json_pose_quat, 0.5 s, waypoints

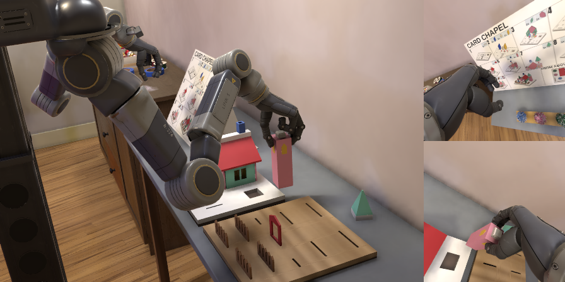R 511 -114 154, 0 -1 -100, 99 -12 0, 36, tips 15 22 124, 24 72 125, 6 73 125, -10 43 56, -22 42 51. L 333 471 223, 0 1 -100, -91 -42 0, 28, tips 15 -25 124, 24 -68 125, 6 -68 125, -10 -40 66, -21 -39 59. Base. Camera -2 -1113 635, 29 88 -39, 93 -35 -9
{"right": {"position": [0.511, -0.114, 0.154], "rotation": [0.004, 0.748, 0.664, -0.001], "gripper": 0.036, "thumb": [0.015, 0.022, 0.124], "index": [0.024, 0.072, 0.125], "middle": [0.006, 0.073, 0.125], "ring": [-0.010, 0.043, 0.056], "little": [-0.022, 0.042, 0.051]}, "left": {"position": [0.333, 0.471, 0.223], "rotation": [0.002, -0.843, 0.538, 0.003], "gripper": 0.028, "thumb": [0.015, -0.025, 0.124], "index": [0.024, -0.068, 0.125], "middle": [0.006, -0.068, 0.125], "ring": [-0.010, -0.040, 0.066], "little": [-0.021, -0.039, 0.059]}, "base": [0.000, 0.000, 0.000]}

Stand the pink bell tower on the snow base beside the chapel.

{"right": {"position": [0.444, -0.076, 0.144], "rotation": [0.004, 0.705, 0.709, -0.004], "gripper": 0.021, "thumb": [0.016, 0.031, 0.123], "index": [0.024, 0.068, 0.125], "middle": [0.006, 0.069, 0.124], "ring": [-0.010, 0.042, 0.057]}, "left": {"position": [0.332, 0.471, 0.223], "gripper": 0.027, "thumb": [0.015, -0.026, 0.124], "little": [-0.021, -0.039, 0.058]}}
